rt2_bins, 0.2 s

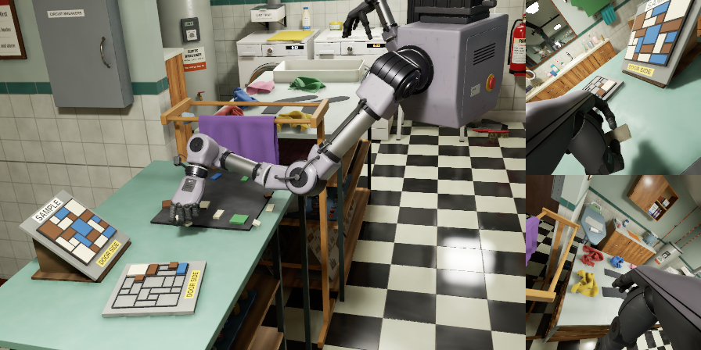R 611 -426 402, 0 0 -100, 100 0 0, 96, tips 15 -12 123, 26 105 124, 5 106 125, -16 106 122, -40 102 103. L 477 603 51, 6 3 -100, 38 -93 -1, 8, tips 15 -28 108, 22 -59 110, 5 -45 63, -12 -43 56, -28 -40 51. Base. Camera -705 1423 783, 66 -64 -39, -72 -70 -7

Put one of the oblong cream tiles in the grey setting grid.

0 128 128 128 128 128 128 0 128 128 128 128 128 128 128 128 128 128 128 128 128 128 128 106 156 128 128 125 151 255 128 128 128 128 128 128 128 128 128 128 128 128 128 128 128 128 128 128
